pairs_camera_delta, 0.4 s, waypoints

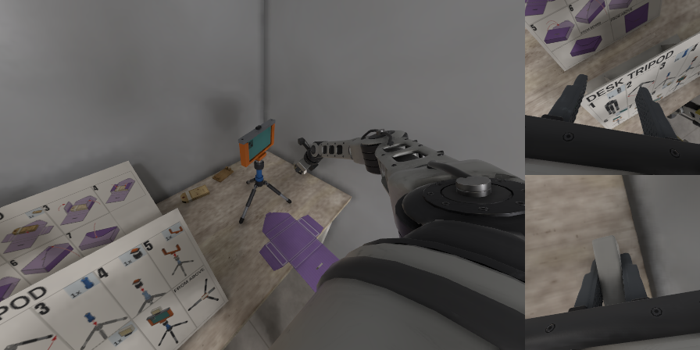R 183 -35 864, -19 30 93, 72 -60 34, 21. L -461 187 158, -1 33 94, 100 -2 2, 60. Base. Head -40 40. Camera 1339, 0 -76 -64

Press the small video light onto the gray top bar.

R: position x=-2 y=-1 z=+1 rotation rx=+0.0 ry=+0.1 rz=+0.0 grip=-20 | L: position x=+0 y=+0 z=+0 | base forward=+8 left=+0 turn_left=+3.9 | head pan=+0.1 tilt=+0.0
